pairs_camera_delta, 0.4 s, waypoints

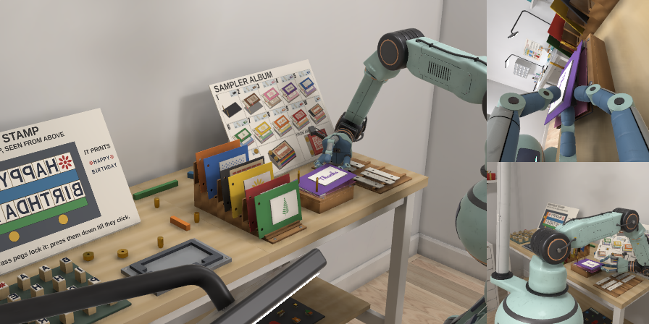R 233 8 2001, -36 46 -81, 8 88 46, 20, tips 0 -18 146, 15 9 146, -15 9 147. Base. Camera 821, 1 -93 -38

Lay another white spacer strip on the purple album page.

position x=+8 y=-8 z=+14 rotation rx=+0.8 ry=-0.2 rz=-0.1 grip=+17 thumb thumb_x=+0 thumb_y=-12 thumb_z=+0 index index_x=+11 index_y=+7 index_z=+0 middle middle_x=-11 middle_y=+6 middle_z=+0 | base forward=+0 left=+0 turn_left=+0.0
